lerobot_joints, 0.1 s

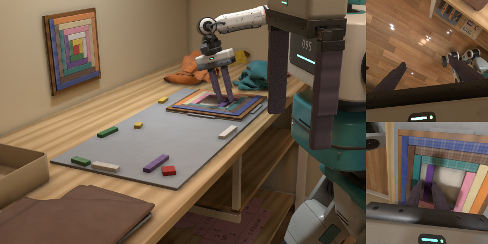R joints 75 113 -82 110 -77 95 -55, 191 -524 36, -22 17 -96, 76 -59 -28, 30. L joints -4 125 21 89 126 -104 11, 369 450 301, 0 0 -100, 0 -100 0, 128. Torso joints 272. Base. Camera 620 998 507, -17 -93 -33, -98 19 -2
{"right_j1.pos": 74.5, "right_j2.pos": 112.9, "right_j3.pos": -82.4, "right_j4.pos": 110.2, "right_j5.pos": -77.4, "right_j6.pos": 95.0, "right_j7.pos": -55.1, "right_grip.pos": 23, "left_j1.pos": -4.5, "left_j2.pos": 125.0, "left_j3.pos": 21.2, "left_j4.pos": 88.9, "left_j5.pos": 125.7, "left_j6.pos": -103.5, "left_j7.pos": 11.4, "left_grip.pos": 100, "t1.pos": 271.9, "forward.pos": 0.0, "left.pos": 0.0, "turn_left.pos": 0.0}

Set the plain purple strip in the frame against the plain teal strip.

{"right_j1.pos": 74.2, "right_j2.pos": 114.7, "right_j3.pos": -82.5, "right_j4.pos": 112.6, "right_j5.pos": -76.9, "right_j6.pos": 95.0, "right_j7.pos": -54.5, "right_grip.pos": 23, "left_j1.pos": -4.5, "left_j2.pos": 125.0, "left_j3.pos": 21.2, "left_j4.pos": 88.9, "left_j5.pos": 125.7, "left_j6.pos": -103.5, "left_j7.pos": 11.4, "left_grip.pos": 100, "t1.pos": 271.9, "forward.pos": 0.0, "left.pos": 0.0, "turn_left.pos": 0.0}
